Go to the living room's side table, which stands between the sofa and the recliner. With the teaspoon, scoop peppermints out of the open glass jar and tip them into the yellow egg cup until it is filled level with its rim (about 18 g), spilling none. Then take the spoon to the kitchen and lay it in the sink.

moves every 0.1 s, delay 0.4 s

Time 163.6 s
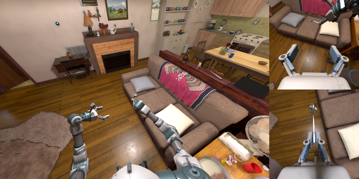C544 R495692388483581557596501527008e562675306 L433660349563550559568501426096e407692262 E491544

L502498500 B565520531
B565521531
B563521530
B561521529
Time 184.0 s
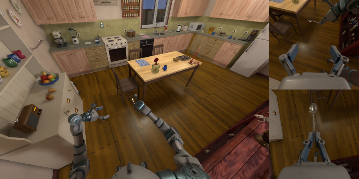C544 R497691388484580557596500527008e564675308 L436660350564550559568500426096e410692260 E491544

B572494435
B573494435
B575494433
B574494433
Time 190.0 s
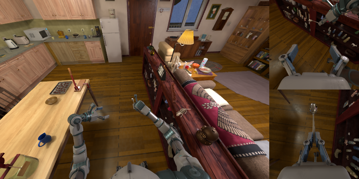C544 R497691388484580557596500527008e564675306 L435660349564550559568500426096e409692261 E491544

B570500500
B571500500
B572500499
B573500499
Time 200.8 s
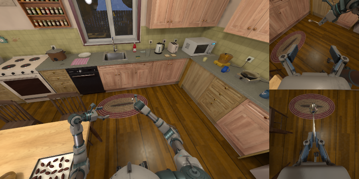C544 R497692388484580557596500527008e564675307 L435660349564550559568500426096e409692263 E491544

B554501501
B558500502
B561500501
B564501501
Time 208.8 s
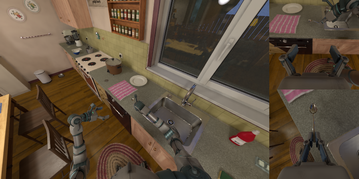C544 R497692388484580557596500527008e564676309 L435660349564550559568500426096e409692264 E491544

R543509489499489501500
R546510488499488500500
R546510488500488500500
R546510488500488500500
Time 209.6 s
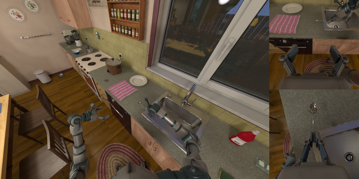C544 R524697381470580551586500551008e593672299 L435660349564550559568500426096e408692264 E491544

R545509488499488500500
R545509488499488499500
R545510487500488499500
R544510487500488500500
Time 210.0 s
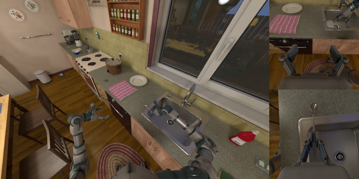C544 R543701376461581544575500566008e609665288 L435660349564550559568500426096e408692264 E491544

R543510488500488500500
R540511489500488499500
R531517490500490499500
R522523493500493500500
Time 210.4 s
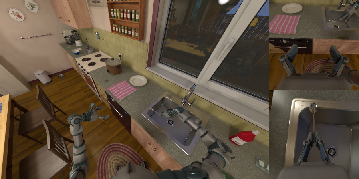C544 R563705371454581536562500579008e620657279 L435660349564550559568500426096e408692264 E491544

R511530495
R503534498
R499537498500500499500
R499537498
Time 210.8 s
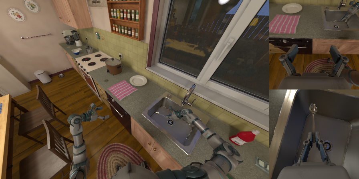C544 R579712368449581529549500587008e624653275 L434660349564550559568500426096e408692265 E491544

R499537499
R499536499
R498534498
R499531498
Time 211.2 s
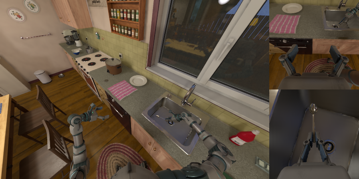C544 R581727367449581527547500588008e620660275 L434660349564550559568500426096e408692264 E491544

R499526499
R499520499
R499516499
R499513499
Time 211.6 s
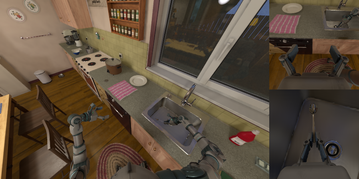C544 R581742367449581527547500588008e614668277 L434660349564550559568500426096e408692264 E491544

R499511499
R500510499
R500508499
R499506499
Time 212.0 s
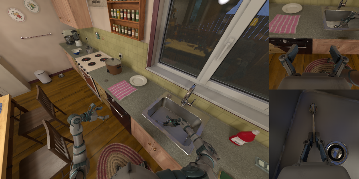C544 R581751367449582527547500588008e609673279 L434660349564550559568500426096e408692264 E491544

R500505498
R499504498
R499504498
hold
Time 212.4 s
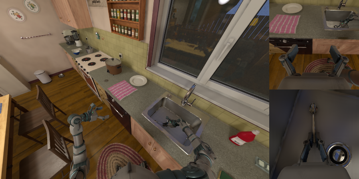C544 R581755367448581528547500588008e606675280 L434660349564550559568500426096e408692265 E491544

hold
hold
R500502498499500498522
hold
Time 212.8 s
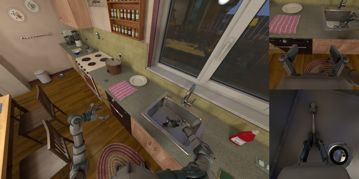C544 R581755367448581528548500588008e606675280 L435660350564550559568500426096e408692265 E491544

hold
hold
hold
hold
R500501499
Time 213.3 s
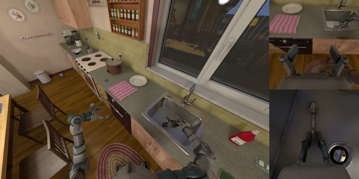C544 R581756367449581528548500588025e606675280 L435660350564550559568500426096e408692265 E491544

R500498499
R500493499
R499487499
R499480499
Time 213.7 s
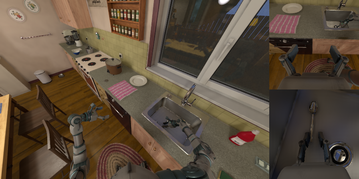C544 R581756367449582528548500588030e606675281 L435660350564550559568500426096e408692265 E491544

R499473499
R500466499e514487495
R500460499e515485495
R499456499
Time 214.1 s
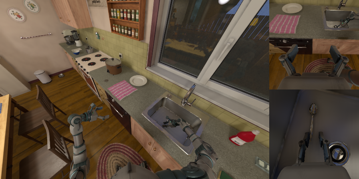C544 R581752367450582528548500588030e608674279 L435660349564550559568500426096e408692264 E491544

R499454499
R499453499
R499453499
R500453499
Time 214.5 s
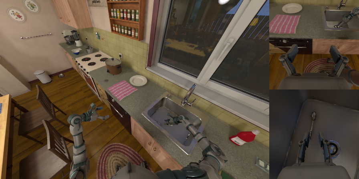C544 R581736367450582528548499588030e615667276 L435660349564550559568500426096e408692264 E491544

R500453499
R499456499
R499463499
R499470500
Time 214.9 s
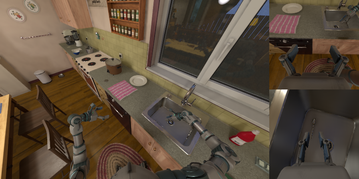C544 R581715367450582528548499588030e622657274 L434660349564550559568500426096e408692264 E491544

R499480499
R499489499
hold
hold
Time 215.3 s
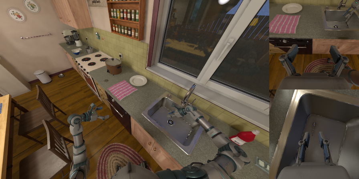C544 R581698367450582528548499588030e627647274 L434660349564550559568500426096e408692265 E491544

hold
hold
hold
R498501498
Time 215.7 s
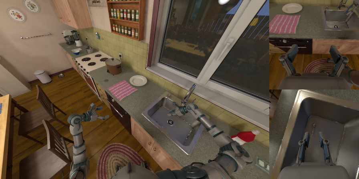C544 R581693367449582528548500588030e627645274 L434660349564550559568500426096e408692265 E491544

R497502498
hold
hold
hold
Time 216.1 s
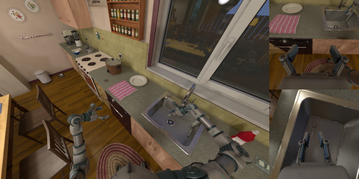C544 R581693367449582528548500588030e627645274 L434660349564550559568500426096e408692265 E491544

hold
hold
hold
hold
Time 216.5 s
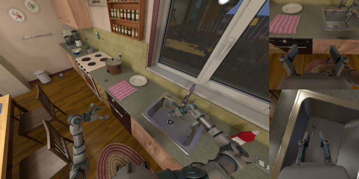C544 R581694367449582528548500588030e627645274 L434660349564550559568500426096e408692264 E491544

hold
hold
hold
hold
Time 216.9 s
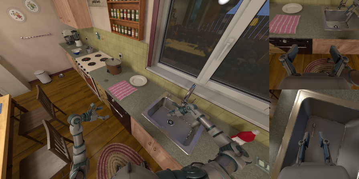C544 R581694367449582528548500588030e627645274 L434660349564550559568500426096e408692264 E491544

hold
hold
hold
hold
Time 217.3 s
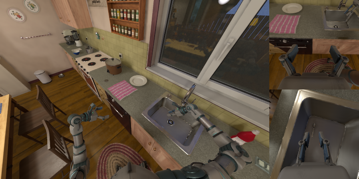C544 R581694367449582528548500588030e627645274 L434660349564550559568500426096e408692264 E491544

done
